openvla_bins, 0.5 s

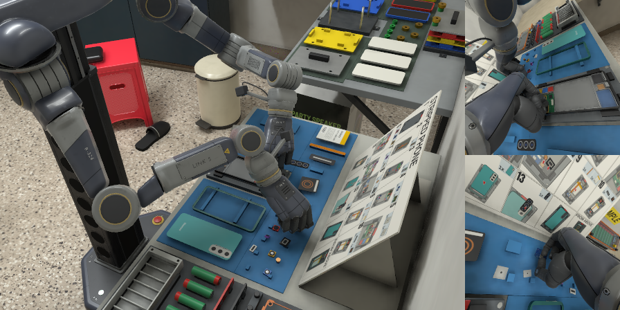R 139 162 1043, 7 75 66, 73 41 -55, 0, tips 18 36 105, 19 55 105, 6 44 71, -10 40 64, -21 39 57. L 90 35 1152, -4 78 62, 12 -62 78, 0, tips 21 -44 80, 17 -47 124, 6 -43 74, -10 -40 66, -22 -39 60. Base. Camera 834, -5 -74 -67

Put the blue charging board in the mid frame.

129 128 129 128 128 128 10 128 124 130 128 134 130 128 128 131 128 128 130 127 128 130 128 128 128 128 128 128 0 128 128 128 127 127 128 128 128 128 128 128 128 128 128 128 128 128 128
